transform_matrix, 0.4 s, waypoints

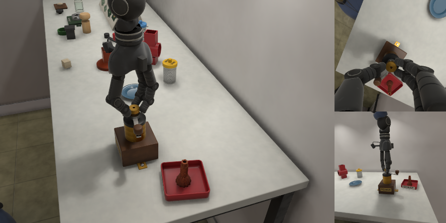R 678 -483 157, 0 0 -100, 97 26 0, 20, tips 0 -22 176, 15 20 178, -15 20 178. Base. Camera 408 -1071 618, 43 68 -59, 85 -53 2
matrix: -0.256 0.967 -0.001 0.678 0.967 0.256 0.001 -0.483 0.001 -0.001 -1.000 0.157; gripper: 0.020; thumb: 0.000 -0.022 0.176; index: 0.015 0.020 0.178; middle: -0.015 0.020 0.178
base: 0.000 0.000 0.000

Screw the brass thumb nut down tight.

matrix: 0.387 0.922 0.003 0.678 0.922 -0.387 0.005 -0.481 0.005 0.001 -1.000 0.157; gripper: 0.004; thumb: 0.000 -0.013 0.173; index: 0.015 0.014 0.176; middle: -0.015 0.014 0.176
